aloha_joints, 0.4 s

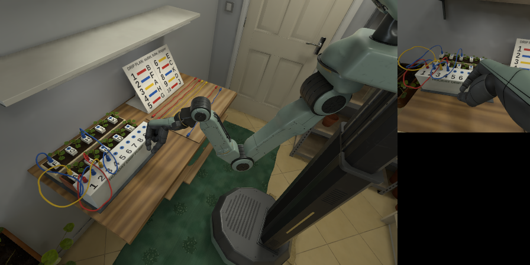R joints -30 22 127 -4 -103 47, 568 308 1006, 8 49 -87, 99 -17 0, 0, tips 20 45 149, 22 67 150, 8 52 89, -14 48 80. Torso joints 570. Base. Camera 221 675 1613, 27 -64 -72, -88 -47 9
[-0.521, 0.388, 2.213, -0.075, -1.796, 0.820, 0.00, 0.020, 0.045, 0.149, 0.022, 0.067, 0.150, 0.008, 0.052, 0.089, -0.014, 0.048, 0.080, 0.570, 0.000, 0.000, 0.000]

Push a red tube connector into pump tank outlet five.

[-0.275, 0.334, 2.310, 0.105, -1.841, 0.696, 0.00, 0.020, 0.045, 0.149, 0.022, 0.067, 0.150, 0.008, 0.052, 0.089, -0.014, 0.048, 0.079, 0.570, 0.000, 0.000, 0.000]
